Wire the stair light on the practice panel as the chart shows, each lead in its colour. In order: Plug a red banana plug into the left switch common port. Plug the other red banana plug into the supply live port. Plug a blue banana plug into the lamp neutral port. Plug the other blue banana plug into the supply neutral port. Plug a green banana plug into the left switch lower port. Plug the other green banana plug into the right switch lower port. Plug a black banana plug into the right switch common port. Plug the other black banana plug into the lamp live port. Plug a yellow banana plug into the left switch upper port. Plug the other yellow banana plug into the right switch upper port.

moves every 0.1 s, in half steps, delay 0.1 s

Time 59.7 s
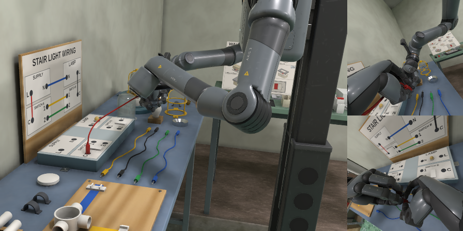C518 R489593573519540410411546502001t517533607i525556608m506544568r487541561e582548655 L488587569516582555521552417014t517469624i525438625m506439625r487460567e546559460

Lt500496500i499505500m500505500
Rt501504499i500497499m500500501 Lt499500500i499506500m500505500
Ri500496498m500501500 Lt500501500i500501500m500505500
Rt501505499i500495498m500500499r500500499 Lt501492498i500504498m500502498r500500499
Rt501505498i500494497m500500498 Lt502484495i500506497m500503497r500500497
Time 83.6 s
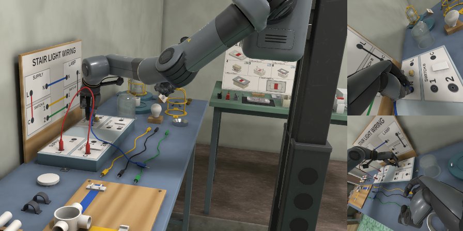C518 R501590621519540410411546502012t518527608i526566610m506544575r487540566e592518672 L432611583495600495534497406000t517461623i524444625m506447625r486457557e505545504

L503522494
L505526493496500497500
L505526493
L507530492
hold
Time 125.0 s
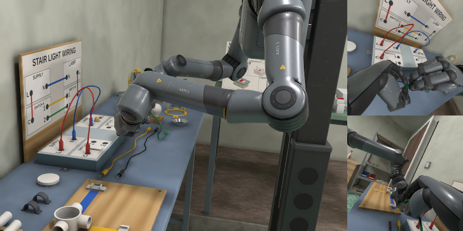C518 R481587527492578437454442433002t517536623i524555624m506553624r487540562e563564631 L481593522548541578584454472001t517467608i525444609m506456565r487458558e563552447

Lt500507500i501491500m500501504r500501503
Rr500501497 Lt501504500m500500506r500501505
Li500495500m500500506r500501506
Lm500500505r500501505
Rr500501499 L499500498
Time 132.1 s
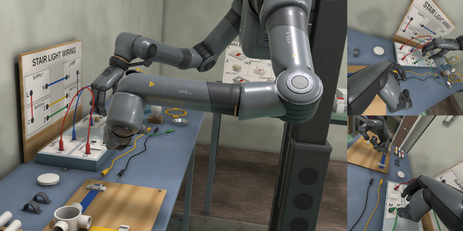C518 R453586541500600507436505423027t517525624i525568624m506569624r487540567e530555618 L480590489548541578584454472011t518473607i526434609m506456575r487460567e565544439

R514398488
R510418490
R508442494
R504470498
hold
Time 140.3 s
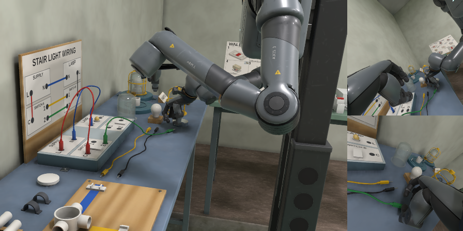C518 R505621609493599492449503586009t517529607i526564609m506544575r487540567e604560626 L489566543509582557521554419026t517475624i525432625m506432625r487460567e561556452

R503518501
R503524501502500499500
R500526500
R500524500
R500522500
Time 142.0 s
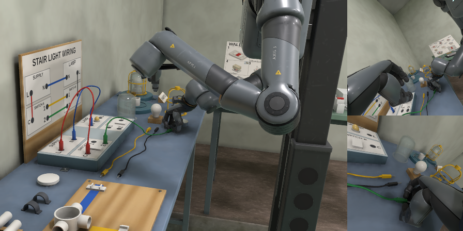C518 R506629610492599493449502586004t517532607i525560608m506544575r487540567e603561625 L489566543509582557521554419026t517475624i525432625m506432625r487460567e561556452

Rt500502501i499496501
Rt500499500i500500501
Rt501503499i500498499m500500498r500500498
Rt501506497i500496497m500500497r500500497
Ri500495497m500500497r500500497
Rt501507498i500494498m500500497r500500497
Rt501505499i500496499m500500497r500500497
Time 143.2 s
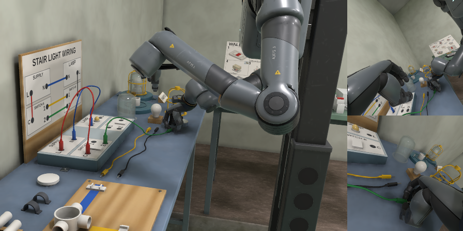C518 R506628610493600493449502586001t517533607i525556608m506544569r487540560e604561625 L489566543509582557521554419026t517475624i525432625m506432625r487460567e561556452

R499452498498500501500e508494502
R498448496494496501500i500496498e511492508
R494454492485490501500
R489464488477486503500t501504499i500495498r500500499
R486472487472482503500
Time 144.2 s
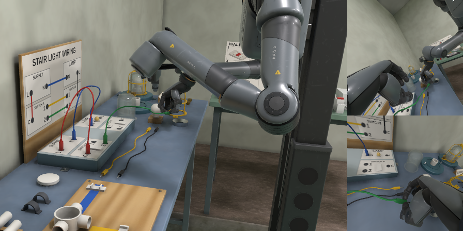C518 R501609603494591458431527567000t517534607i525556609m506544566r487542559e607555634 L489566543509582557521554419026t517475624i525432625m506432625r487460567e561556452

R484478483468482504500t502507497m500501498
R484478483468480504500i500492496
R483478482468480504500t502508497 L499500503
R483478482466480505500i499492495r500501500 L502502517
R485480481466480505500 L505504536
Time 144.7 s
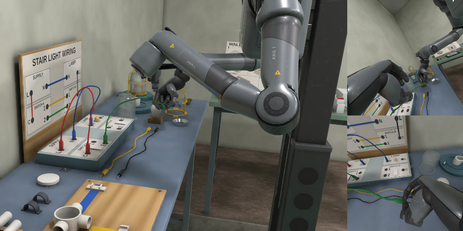C518 R497602597501574433420541543000t517534607i525556609m506545563r486542557e603551644 L489566543509582557521554419026t517475624i525432625m506432625r487460567e561556452

R483480482468480504500 L512508564
R483482482468480504500 L516512589
R483482482468480504500 L515512601e476526549
R484482483470482503500 L516510598e479526554
R488484486476488502500 L513508575e485520544
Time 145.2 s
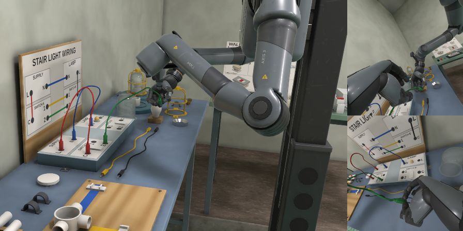C518 R492596591513551415412546514000t517535608i525556609m506545563r486543557e595548653 L492568562510582557521554418027t517475624i525432625m506432625r487460567e556561459

R494490489485492501500t501506497i499493495 L509506547
R499494494t501504499i500495497 L504502520
R501498497498498501500t501503499i500496497m500500501r500499500 L503500505
Rr500499501 L502500499
Rm500500502
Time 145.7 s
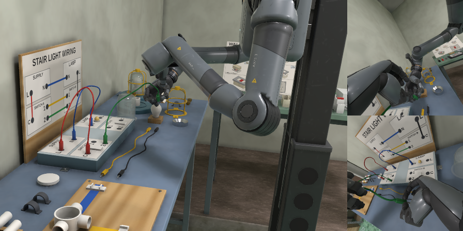C518 R491593589519540410411545502000t517534608i525556609m506545564r486543557e591548654 L494569574509582557521554419027t517475624i525432625m506432625r487460567e553564466

R500500500
L500500500498500501500
L500508504
L499520512498498501500
L499536523
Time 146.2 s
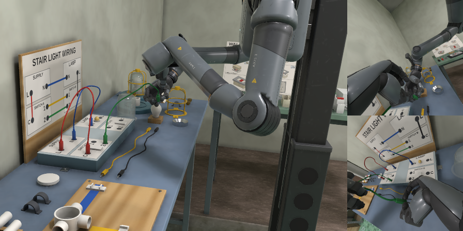C518 R491593589519540410411546501000t517534608i525556609m506545565r487542558e591548654 L494570574509582556520554418027t517475624i525432625m506432625r487460567e553564467

L498552535498498501500
L495556537499496503500
L489550531
L491538521
L491524514
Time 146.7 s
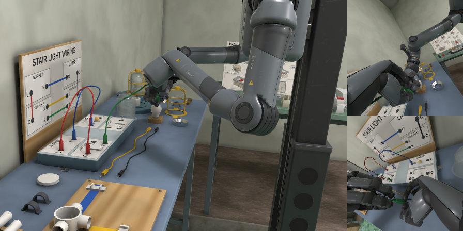C518 R491593589519540410411546501000t517534608i525556609m506545566r487542558e591548654 L492583582507583556522553418027t517475624i525432625m506432625r487460567e553566472

L495514507
hold
hold
hold
hold
L502502499t500496500i500503500m500503500
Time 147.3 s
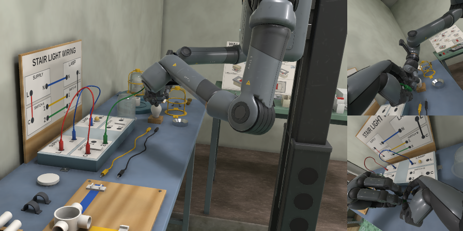C518 R491593589519540410411546501000t517534608i525556609m506545566r487542558e591548654 L491586584506583556522553418027t517475624i525432625m506432625r487460567e552566474

L503502501t500494500i500505500m500506500
L503502501i500505500
Lt500495500i500505500m500506500
Lt500496500i500505500m500506500
Lt500496500i500505500m500506500
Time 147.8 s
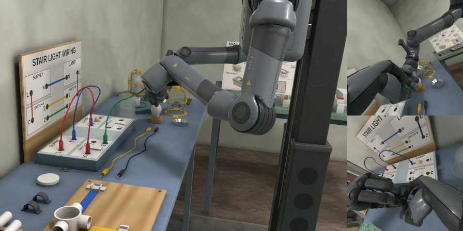C518 R491593589519540410411546501000t517534608i525556609m506545566r487542558e591548654 L492587584506583556522553418013t517468624i525438625m506439625r487460567e552566474

Lt500495500i499505500m500506500
Lt500495500i499505500m500500499
L500500500t500500499i499506500
Lt500496498i500502499m500504498
Lt501491497i500504498m500508498r500500498
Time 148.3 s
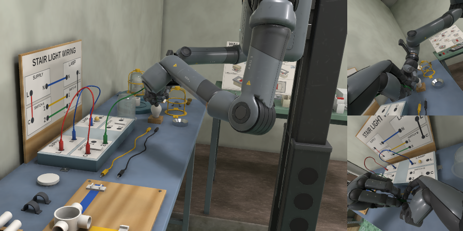C518 R491593589519540410411546501000t517534608i525555609m506545566r487542558e591548654 L492587584506583556522553418005t517465624i524444626m506442625r487460567e552566474

Lt501486496i500505497m500509497r500500497
Rt501503499i500497499r500500501 Lt501486496r500500497
Rt500501500i500499500r500500501 Li500506498r500500497
Rt500499500i500501500r500500499 Lm500508497r500500497
Rt500498500r500500499 Lt501488496r500500497
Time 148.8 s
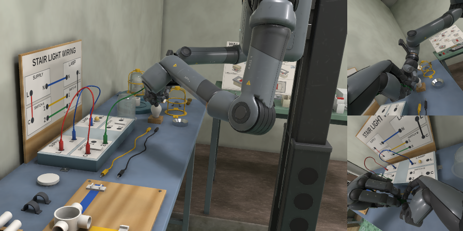C518 R491593589519540410411546501000t517534608i525556609m506545566r487542558e591548654 L492587584506583556522553418001t517463623i524445624m506444625r487460563e552566474

Rt500497500i500502500
Rt500497500i500503500 Lr500500497
Rt500495500i501507500m500500501r500500502
Ri501508500m500499505r500499505
Rm500500506r500498506 Lm500508496r500499498
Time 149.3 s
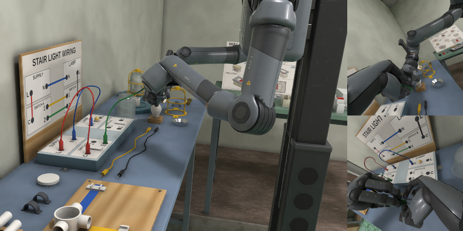C518 R491593589519540410411546501008t517529608i525562609m506545566r487542559e591548654 L492587584506583556522553418001t517463623i524445625m506444625r487460559e552566474

Rm500500506r500499505
Rm500500504r500499504
R499502503m500499503 Lr500498499
R500504504r500500502
R500506513m500500501
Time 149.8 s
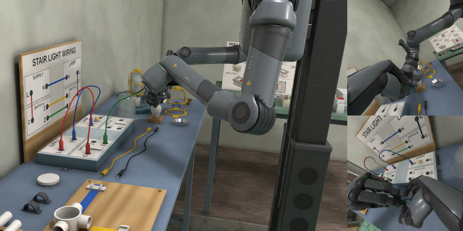C518 R491593589519540410411546502011t517527608i526566609m506544574r487540566e591548654 L492587584506583556522553418001t517463623i524445625m506445625r486458556e552566474

R501508522 L498500501498500501500
R505508538 L493500499496500500500
R512502552 L483502498491498500500
R522492570 L463504495482494500500e477500517
R527486585 L446506493474492503500e463500524
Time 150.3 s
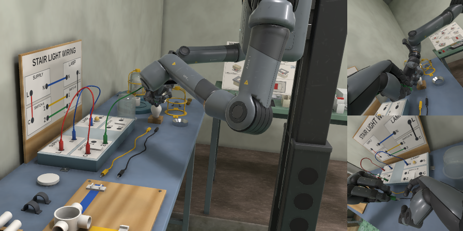C518 R493594599519540410411546502012t517527608i526566609m506544575r487540567e592546655 L489587584506586551523549416001t517463623i524445625m506445625r486457556e550566474

R529482589 L435506489470490503500e448496526
R528482582 L428508489465490503500t501487496e440490528
R521484561 L426506490465490503500t501488496
R513490536 L428508489465490503500t501487496
R507496517 L433512488467490502500t501485495i499507497m500509495
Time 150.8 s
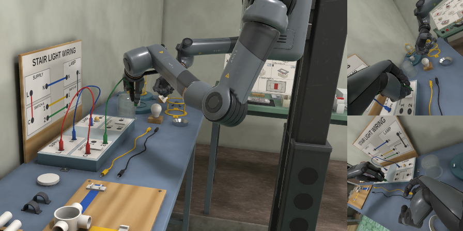C518 R500590620519540410411546502012t517527608i526566609m506544575r487540567e600538659 L470590580501597524529522407001t517463623i524445625m506445625r486457556e536564482

L441518491470490503500t502484494i499508497m500510495
L458532493479494502500t501488496i500505498m500508496
L476544497489498501500t501487496i500506498
L490550498496498502500t501488496i500505498
L499544498
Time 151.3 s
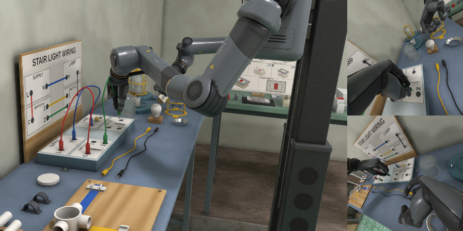C518 R500590621519540410411546502012t517527608i526566609m506544575r487540567e601537659 L458599578499600504534504406001t517463623i524445624m506445625r486457556e525560488

L502532499
L500516500
L500506500
hold
hold
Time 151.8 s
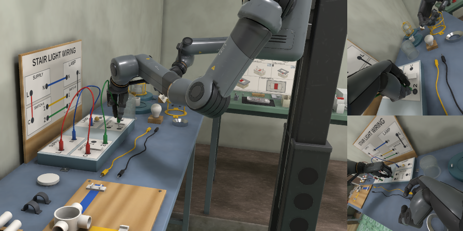C518 R500590621519540410411546501012t517527608i526566609m506544575r487540567e600537659 L458605578498600504535504406001t517463623i524445624m506445625r486457556e526561489

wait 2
L502502504492500502500
L504508507484500504500
L503512505488500504500
L502514504494500501500
L503514501
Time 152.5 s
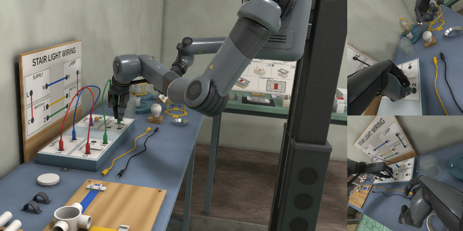C518 R500590621519540410411546501012t517527608i526566609m506544575r487540567e600537659 L458606578496600496535498406001t517463623i524445624m506445625r486457556e525560490

L500512500e495498496
Le494498492
Lt500486495i500506498m500508496
Lt500484494i499507497m500509495
Lt501483493i499508497m500510495
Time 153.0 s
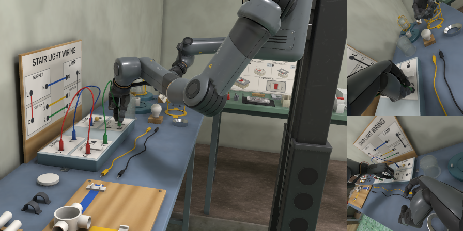C518 R500590621519540410411546502012t517527608i526566609m506544575r487540567e601537660 L459608578496600495535497406001t517462623i524445624m506445625r486457556e524560490

Lt501480492i499510496m500512494
L501506497t503473488i499513495m500515492
L501508497t503472487i499514494m500516491
L501510497
L501514497
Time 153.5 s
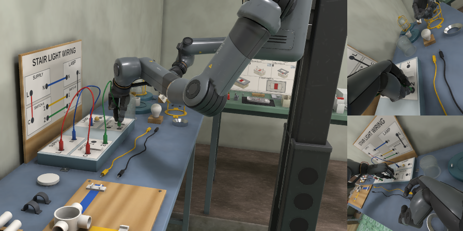C518 R500590621519540410411546501012t517527608i526566609m506544575r487540567e601537660 L459608578496600495535497406000t517461623i524445624m506445625r486457556e524560490

L503518496
L502520495499500498500
L503522494496500497500
L504528491
L504530491
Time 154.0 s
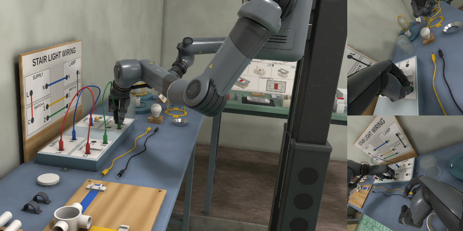C518 R501590621519540410411545502012t517527608i526566609m506544575r487540567e601537660 L459610578496600495535497406000t517461623i524445624m506445624r486457556e524560490

L504532491497500495500
L504528491
hold
hold
R495504498504502500500t501502499i500498499 L503520494t502486494i499507497m500508496
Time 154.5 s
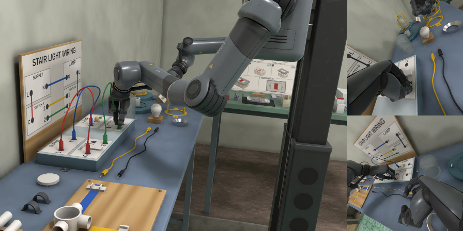C518 R501590621519540410411545502012t517527608i526566609m506544575r487540567e601537660 L459612578496600495535497406000t517461623i524445624m506445624r486457556e524560490

R494508497511506499500t501504498i500496498m500500498r500500498 L503512496498500496500t500501500i500501500m500501500
R494512492521510498500t501501499i500499499m500500499r500499500 L502506499499500498500i500499500m500499500
R493516490530514497500i500501501m500500501r500500501 L500498500500500500500t500501500i500499500m500498500
R492518486534516500500t500499501r500500501 L500494500t500501500i500498500m500498500
R492520486534516500500m500500501 L500490500t500502500i500497500m500497500
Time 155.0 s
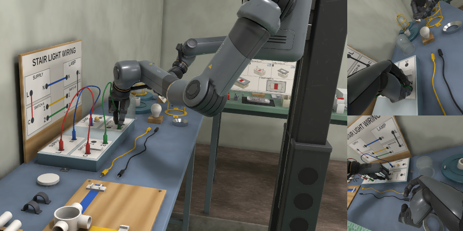C518 R499593620512555418412545517009t518529607i526564609m506544575r487540567e602534661 L459611578496600495535496406004t517464623i524443624m506443625r486457556e524560490

R492520486534516500500 L498472501t500508500i501491500m500490500r500502504
R491520487534516500500 L500454500t500510500i501487499m500487499r500503506
R490520485536516499500 L505434502i501491500m500491500r500502507
R490520485536516499500 L510418502t500505500i500497500m500497500r500501506
R490522485536516499500 L513404502m500501501r500500504
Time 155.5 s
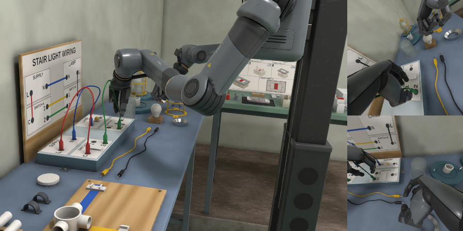C518 R496600616503579438417536543010t518528608i526565609m506544575r487540567e603538658 L459599579496600495535497406027t517473623i526430624m506430624r487460563e523559489

R490522485537516501500 L516398505500500500500
R491522487537516501500 L517394507m500501500r500500501
R491522487536516499500 L520398503r500500501
R490524485536516499500 L524414489506502499500
R488524486534516500500 L530438471514504497500
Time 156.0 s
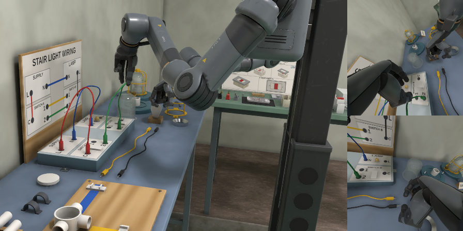C518 R493606613496594467426519564010t518528608i526565609m506544575r487540567e599551646 L464572579496600496534498406027t517475623i526431624m506431625r487460566e518556490

R490528485531514499500 L535466447525506496500
R492536486527512499500 L542488430532510496500
R494546489518508500500 L546500421536510495500e598530429
R498552496 L548502420537510494500e606522436
R500540500503500501500 L547504423537512494500e605512442
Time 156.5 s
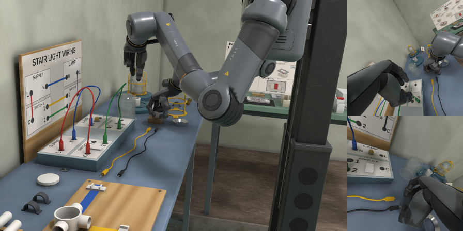C518 R491617611494599490434503575010t518528608i526565609m506544575r487540567e592560637 L475565563500597523528522407027t517475623i526431624m506431625r487460567e533562476

R501524502 L546504425536512495500e601504451
R501510502 L544504425536510495500e596500462
L541504428533510494500e585496473
L530504445525508496500
R500500500 L518504466516504496500
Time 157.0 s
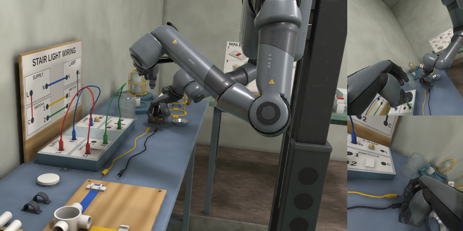C518 R491621611494599491434503575010t518528608i526565609m506544575r487540567e591561636 L487565545507585553521550416027t517475623i525431624m506431625r487460567e560563463

L509504486507502496500
L502502499502502499500
L498500501
hold
hold
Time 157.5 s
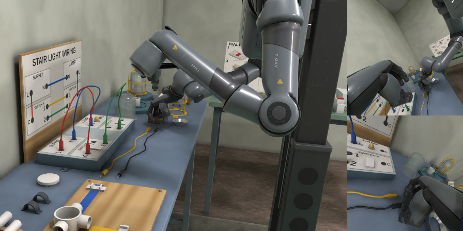C518 R491621611494599491434503575010t518528608i526565609m506544575r487540567e591561636 L489565542509582557521554418027t517475623i525431624m506431625r487460567e565563463

hold
R500508500
R500516500500502500500
R500520500
R500520500
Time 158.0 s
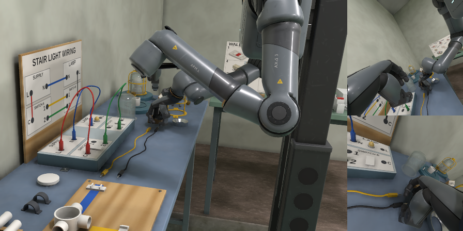C518 R491624611494599491434503575010t518528608i526565609m506544575r487540567e591561635 L489565542509582557521554418027t517475623i525431624m506431625r487460567e565563463

R500520500
R500520500
R500516500
R500510500
R500504500
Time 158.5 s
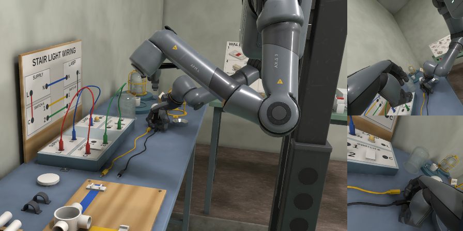C518 R491628611494599491434503575009t518528608i526564609m506544575r487540567e590562634 L489565542509582557521554418027t517475623i525431624m506431625r487460567e565563463

hold
hold
Rt500505500i500495500
hold
Ri500495500
Ri500496500
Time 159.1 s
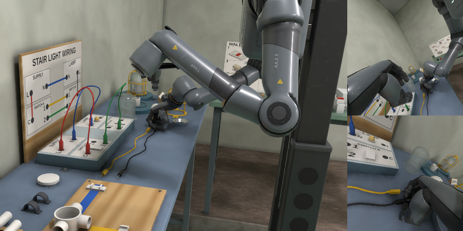C518 R491629611494599491434502575004t518532608i525560609m506544575r487540567e590562634 L489565542509582557521554418027t517475623i525431624m506431625r487460567e565563463

Rt500497500i500499500
Rt500500498i500498498m500500498r500500499
Rt501504497i500495497m500500497r500500497
Rt501506497m500500497
Rt501507498i500494498m500500497r500500497
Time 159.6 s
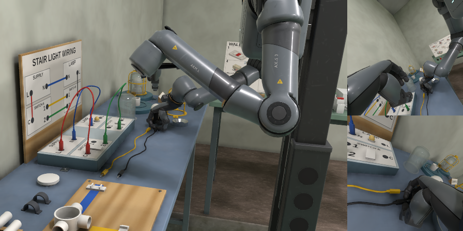C518 R491629611494599491434503575002t518532606i525558607m506544573r487540565e590562634 L489565542509582557521554418027t517475623i525431624m506431625r487460567e565563463

Rt500503500i500497500m500500497r500500497
R500498500t500501500i500498500m500500497r500500497
R500496500m500500497r500500497
R500490500t501503500i500496499m500500497r500501498e497498506
R500482500e499496507
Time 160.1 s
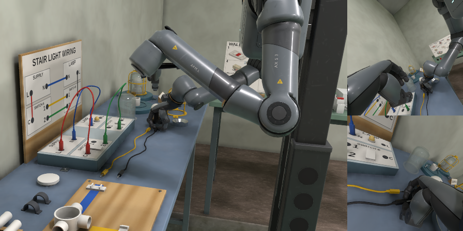C518 R491628611494599491434503575002t517533607i525557608m506544568r487540560e591562634 L489565542509582557521554418027t517475623i525431624m506431625r487460567e565563463

R500474500r500501499e501496506
R500464500
R500450504498500501500t501504498
R503436514494496501500i500497499
R505428531486492499500
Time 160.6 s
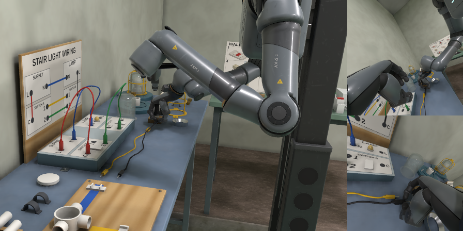C518 R491618612493599490434503575000t517533607i525556608m506544567r487541559e592560636 L489565542509582557521554418027t517475623i525431624m506431625r487460567e565563463

R509424550477490499500e534456555
R512422560470488500500e541440564
R512420564467484502500m500500499e543432563
R509426554467484502500t501505498i500496498r500501499e535436554
R505440531466484500500t501506498i500495498m500501498r500501498
